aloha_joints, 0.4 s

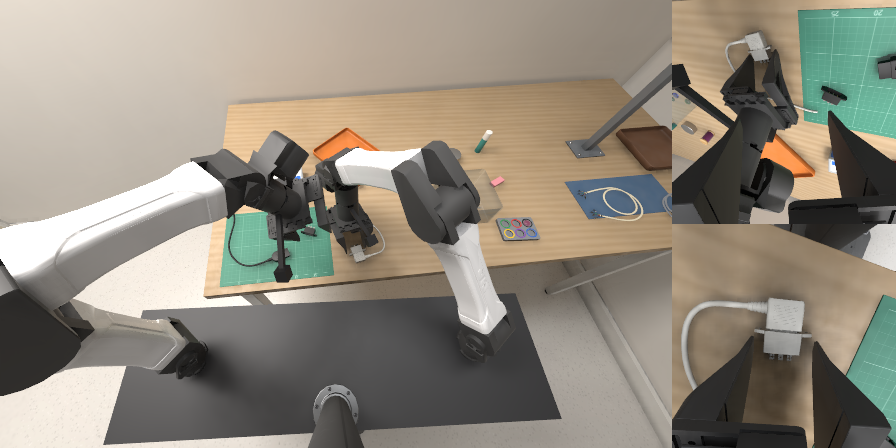R joints 37 46 82 66 86 20, 317 -69 16, -23 -7 -97, -28 96 -1, 51. L joints 42 -2 111 44 85 48, 283 36 172, 27 -37 -89, -3 92 -39, 75. Camera 19 -3 688, 48 -2 -87, -5 -100 0
[0.730, -0.039, 1.942, 0.774, 1.478, 0.840, 1.00, 0.649, 0.795, 1.431, 1.144, 1.492, 0.355, 0.69]

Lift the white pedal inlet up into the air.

[0.730, -0.039, 1.942, 0.774, 1.478, 0.840, 1.00, 0.649, 0.799, 1.434, 1.137, 1.490, 0.356, 0.60]
